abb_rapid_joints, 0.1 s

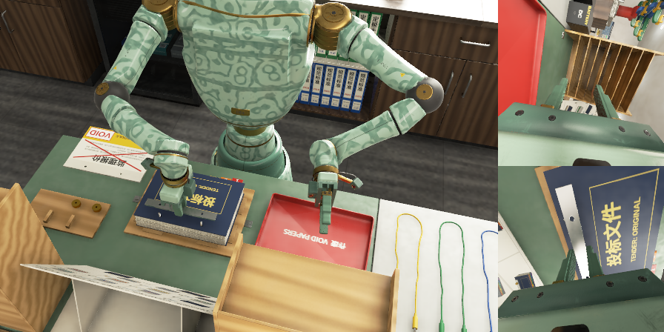R joints 75 17 -72 78 106 -118 10, 533 -82 102, 0 -1 -100, -100 6 0, 21. L joints 81 60 -117 120 -3 -86 52, 540 301 144, 97 10 -20, 20 1 98, 50. Torso joints 325. Base. Camera 1254 254 1147, -65 -13 -75, -20 98 0
T_ROB_R: MoveAbsJ [75.0,17.0,-72.5,78.3,106.4,-118.1,9.9], vmax, fine, tool0;
T_ROB_R: g_MoveTo 21.0;
T_ROB_L: MoveAbsJ [80.6,60.5,-116.6,120.3,-2.9,-86.1,52.0], vmax, fine, tool0;
T_ROB_L: g_MoveTo 49.9;
Set_torso [324.6];
Set_base [0.0,0.0,0.0];

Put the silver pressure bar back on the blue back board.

T_ROB_R: MoveAbsJ [74.7,15.6,-71.8,74.3,104.6,-117.0,6.6], vmax, fine, tool0;
T_ROB_R: g_MoveTo 0.0;
T_ROB_L: MoveAbsJ [80.6,60.5,-116.5,120.4,-2.9,-86.2,52.0], vmax, fine, tool0;
Set_base [0.3,0.0,0.0];
